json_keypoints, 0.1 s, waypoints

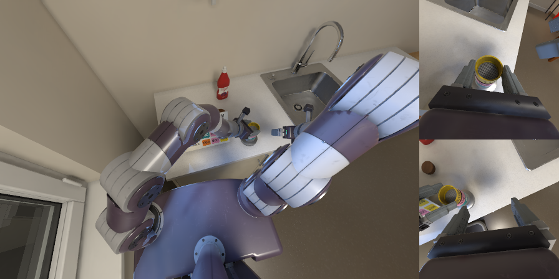R 294 -422 170, 53 -12 -84, -21 -98 1, 94. L 378 -312 119, 25 -79 -55, -95 -31 1, 59. Camera 7 -17 736, 49 -10 -86, -21 -98 0
{"right": {"points": [230.8, -408.3, 270.9, 305.9, -366.7, 169.5, 282.5, -478.0, 170.4]}, "left": {"points": [348.1, -216.6, 185.8, 341.0, -324.1, 119.9, 415.9, -299.5, 118.9]}}

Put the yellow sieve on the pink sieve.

{"right": {"points": [231.4, -408.1, 271.3, 306.5, -366.7, 169.9, 283.3, -478.0, 171.0]}, "left": {"points": [348.3, -217.2, 183.2, 344.0, -323.8, 117.1, 413.3, -301.0, 116.2]}}
